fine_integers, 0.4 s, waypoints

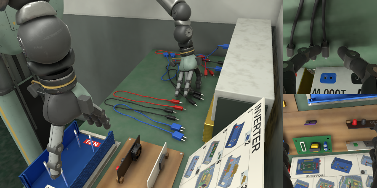R 474 -281 216, 0 0 -100, 0 100 0, 126, tips 0 -75 145, 23 74 147, 0 74 147, -23 74 147. L 597 293 25, 31 -17 -94, 31 95 -7, 24, tips 0 21 145, 23 -102 130, 0 -21 146, -23 -103 129. Base. Camera 759 -522 567, -38 73 -57, 91 42 -7
47398,-28139,21556,-8,-31394,9,12610,0,-7531,14509,2303,7365,14673,0,7365,14673,-2303,7365,14673,59690,29259,2504,4286,27640,-1795,2434,0,2130,14521,2303,-10156,13016,0,-2074,14635,-2303,-10315,12857,0,0,0

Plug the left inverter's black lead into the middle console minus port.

47425,-28115,21510,-2,-31397,9,12610,0,-7528,14510,2303,7360,14675,0,7360,14675,-2303,7360,14675,59408,29345,2500,4275,27642,-1777,2231,0,2178,14530,2303,-10357,12818,0,-1873,14735,-2303,-10298,12872,2,1,4
